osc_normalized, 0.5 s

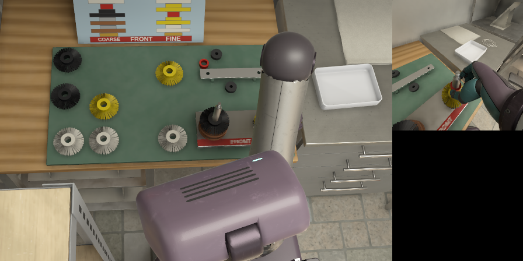R 414 -168 143, 45 19 -87, 39 -92 -1, 14, tips 16 27 124, 15 67 125, 7 45 63, -10 43 56, -22 42 51. Base. Camera -134 249 1411, 37 -13 -92, -15 -99 8

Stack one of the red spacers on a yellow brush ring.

[-0.006, 0.000, -0.185, 0.000, 0.000, 0.000, 1.00, -0.008, -0.013, 0.004, 0.000, 0.006, 0.004, 0.000, 0.000, 0.000, 0.000, 0.000, 0.000, 0.000, 0.000, 0.000, 0.000, 0.000, 0.000]
